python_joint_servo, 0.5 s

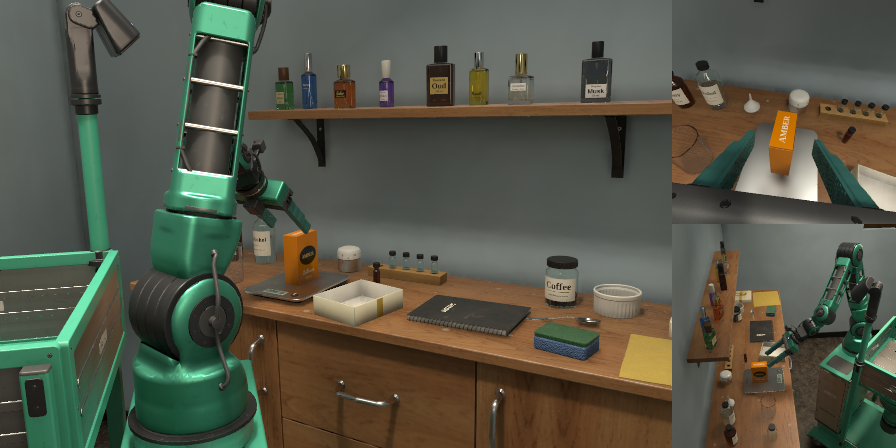R joints -33 13 58 131 37 -6 26, 474 495 167, 47 61 -63, 75 -66 -7, 83. Camera 301 -939 456, 19 96 -20, 98 -20 -4
arm.servo_j([-0.577, 0.229, 1.012, 2.284, 0.645, -0.104, 0.453])
arm.gripper.move(0.083)

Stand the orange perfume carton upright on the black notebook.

arm.servo_j([-0.710, 0.321, 0.984, 2.267, 0.852, -0.131, 0.490])
